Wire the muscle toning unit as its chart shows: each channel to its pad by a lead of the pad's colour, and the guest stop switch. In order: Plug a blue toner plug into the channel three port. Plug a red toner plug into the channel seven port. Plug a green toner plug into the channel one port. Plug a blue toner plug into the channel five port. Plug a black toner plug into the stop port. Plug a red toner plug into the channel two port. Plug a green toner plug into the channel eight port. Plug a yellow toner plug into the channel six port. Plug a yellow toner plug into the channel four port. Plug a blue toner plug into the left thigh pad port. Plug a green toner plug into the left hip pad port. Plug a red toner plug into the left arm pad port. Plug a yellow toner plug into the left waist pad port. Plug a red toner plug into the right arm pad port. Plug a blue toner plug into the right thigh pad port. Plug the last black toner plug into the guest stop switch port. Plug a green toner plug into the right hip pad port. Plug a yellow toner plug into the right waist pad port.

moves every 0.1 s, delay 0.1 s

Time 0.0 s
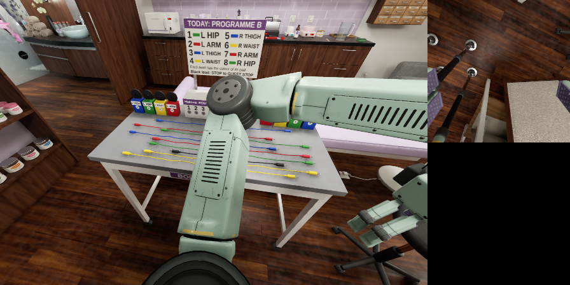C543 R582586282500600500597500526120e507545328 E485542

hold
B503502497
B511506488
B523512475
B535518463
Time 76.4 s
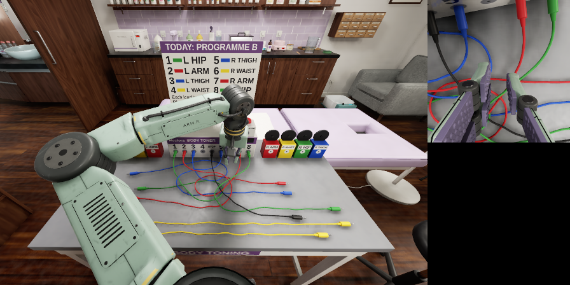C539 R510606355504598517597500478018e432559304 E500539

R440503468499526501500e458528442
R440504468500526501500e465531440
R439504468500526500500e472532438
R438503467499527500500e477528434
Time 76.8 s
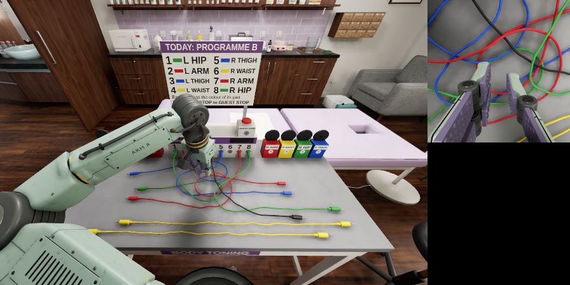C539 R482608340511598514580500440018e411574273 E500539

R438503467499527501500e485513433
R439503467499527501500e491501431
R438503467499527501500e497494433
R439503468500526500500e503490438
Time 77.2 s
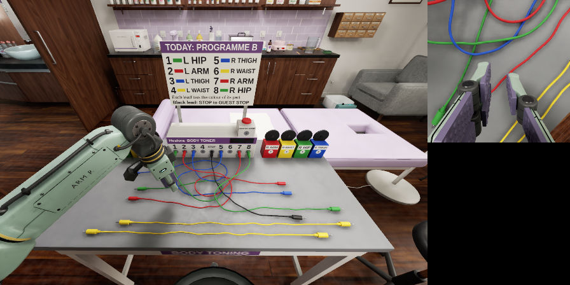C539 R456609326515598509551500414018e407577244 E500539

R440503468500526500500e507488445
R443503469499526501500e508488454
R448503472499526501500e509483465
R457502477500524501500e509481474
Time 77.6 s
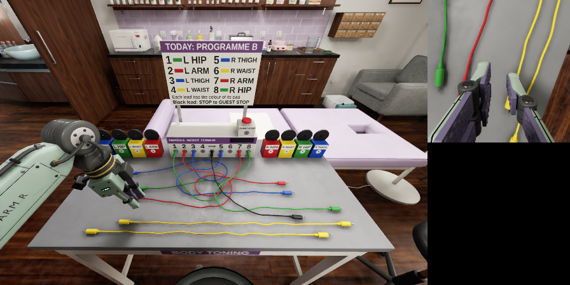C539 R433610313518598503516500401018e410573224 E500539

R468502483500518501500e507486483
R481501490500511501500e504492491
R491500496500505500500e502494497
Re501496500
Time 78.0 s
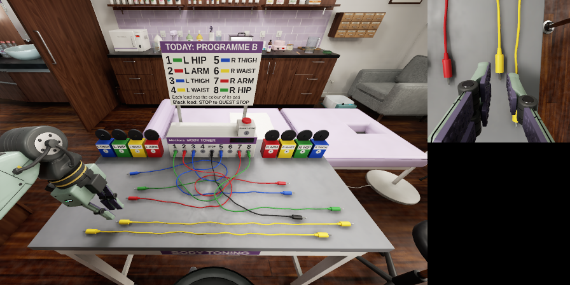C539 R423610308518598500498500400018e412569219 E500539

hold
hold
R502500501500484501500
R503500501500468501500e506490488
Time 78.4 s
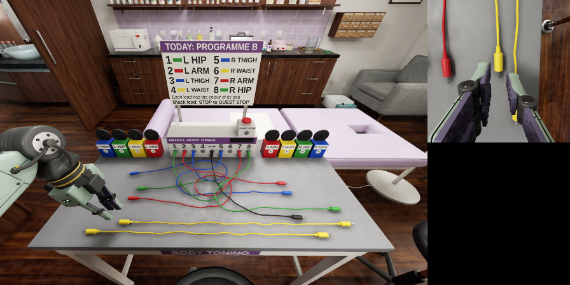C539 R423610308517598501505500400018e413567218 E500539

R503500500500461501500
R502500500500460500500e509486485
R503500500500461500500
R503499500500461500500
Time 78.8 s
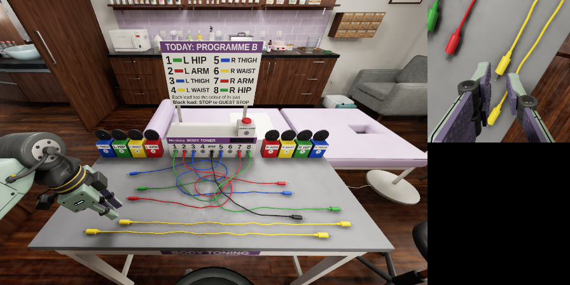C539 R424610308513599510559500419018e416562212 E500539

R503499501500461500500e503501492
R503500501499460500500e498513495
R504500500499460500500e496517499
R504500500499461500500e498508499
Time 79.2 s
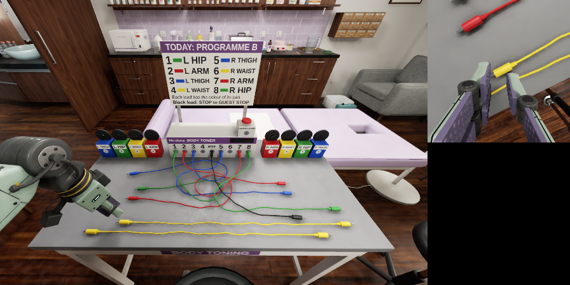C539 R426610308505599515593500464018e417565210 E500539

R504500500500461500500e501497500
R504500500500461500500e502492501
R504499500499461500500e501490503
R504500500499460499500e500491505
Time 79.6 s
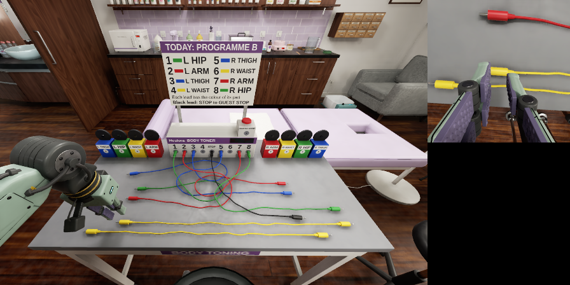C539 R427610308497599514598500520018e417562210 E500539

R504500500500460499500
R503500500500461500500
R503499499499460500500
R503500499499460499500
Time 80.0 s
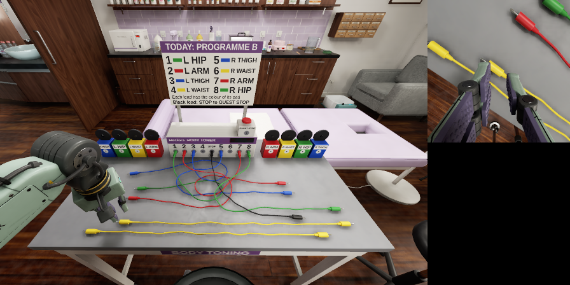C539 R429610308490599510571500571018e418555213 E500539

R503500499500461499500e498493511
R503500500500461500500
R503500500500461500500e498494512
R503500499500463499500e496501512
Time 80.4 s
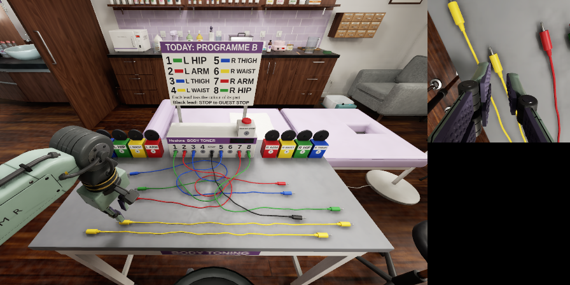C539 R430610308487599503527500596018e417552217 E500539

R502500500500477499500
hold
R500500500
hold
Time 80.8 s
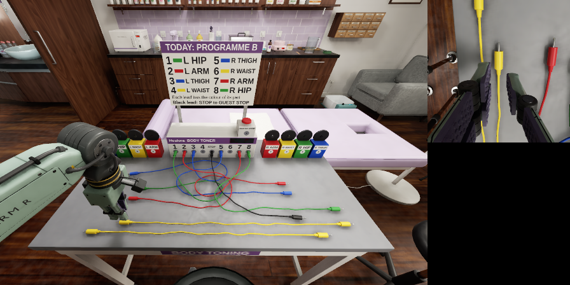C539 R431610307487599500500500600018e416552220 E500539

hold
hold
R500510500
R500520500
R500526501
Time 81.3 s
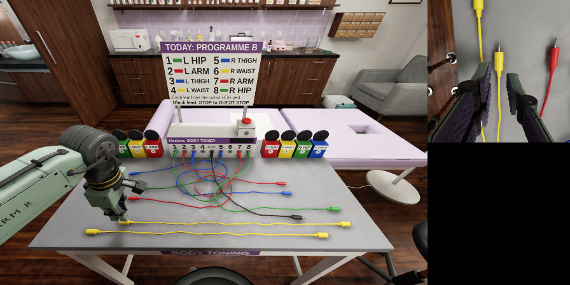C539 R431613307487599500500500600018e416553220 E500539

R501527501501500499500
R501522500
R500515499
R500508500
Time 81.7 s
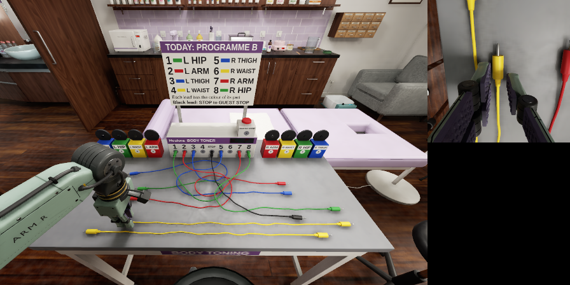C539 R431623308488599500500500600018e414559220 E500539

hold
R500500500
R500499500500500500482
hold
R500500500
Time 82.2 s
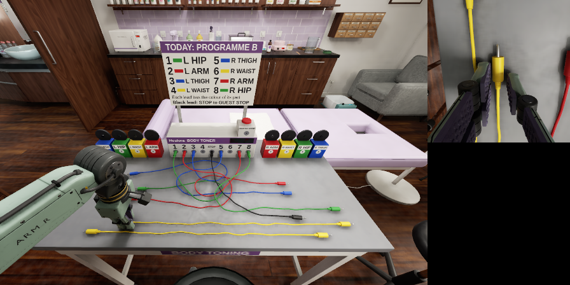C539 R431624308488599501500499600017e414559220 E500539

hold
hold
hold
hold
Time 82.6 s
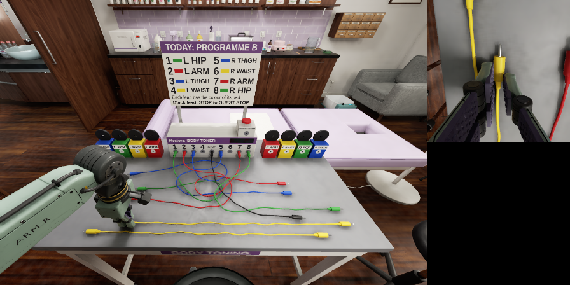C539 R431624308488599501500499600009e414559220 E500539

hold
hold
R500501500500500500512
R500499500
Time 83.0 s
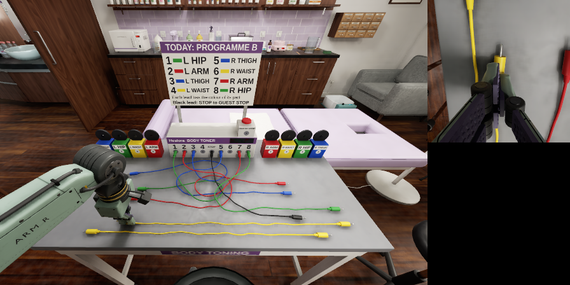C539 R431623308488599501500499600000e414559220 E500539

hold
hold
hold
hold
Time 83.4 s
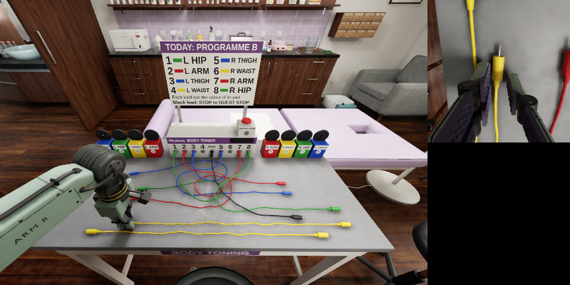C539 R431623308488599501500499600018e414559220 E500539

hold
R500493500500500499500
R500486499499500497500
R499479499499500496500
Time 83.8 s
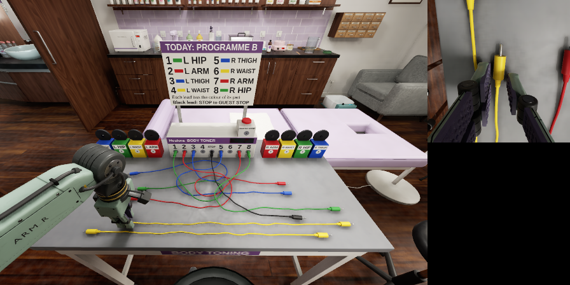C539 R431622308488599501500499600018e414559220 E500539

R499475499500500495500e504492497
R499477500500500496500
R499483500500500497500
R500491500500500498500
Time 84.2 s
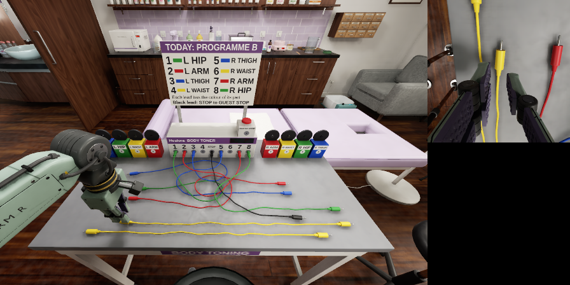C539 R430612307495600500500500600018e415556219 E500539

hold
hold
hold
hold
R499510500500503500500
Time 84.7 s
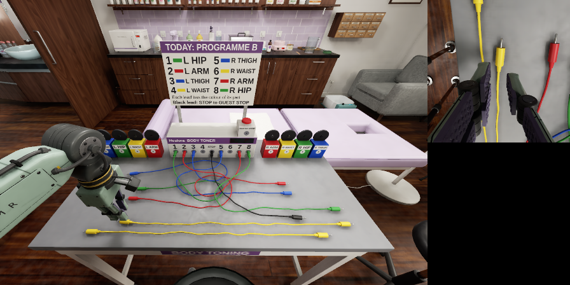C539 R431610307496600500500500600018e415556219 E500539

R499520501499505500500
R499528501499506499500
R499528501500505500500
R500524500501503500500e498511498
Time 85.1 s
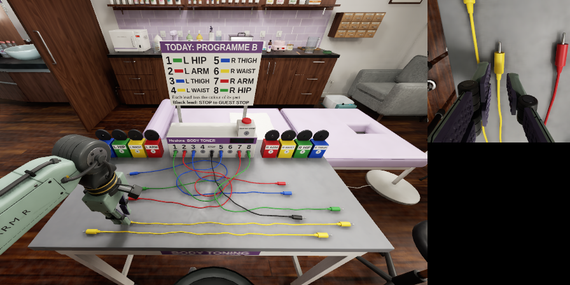C539 R430621308497600500507501600018e413562219 E500539

R500516500
R500508500500500500500
hold
hold
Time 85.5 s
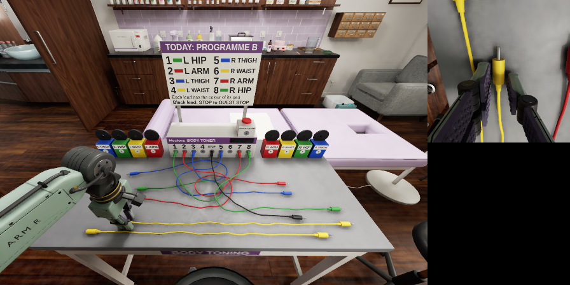C539 R430625308497600500508500600018e413563219 E500539

R500500499500500500482
hold
R500500500
hold
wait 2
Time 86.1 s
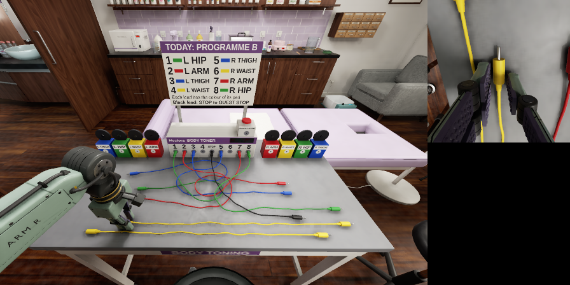C539 R430625308497600500509500600018e413563219 E500539

hold
hold
hold
hold
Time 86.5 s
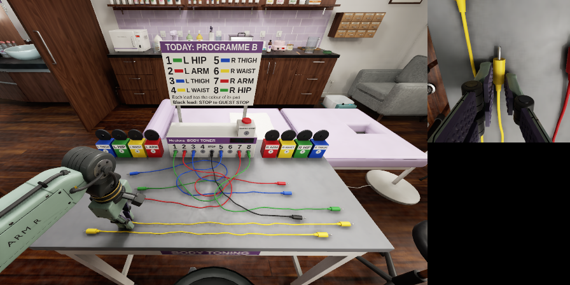C539 R430625308497600500508500600012e413563219 E500539

hold
hold
R500495505
R501493509500501500500
R501497509
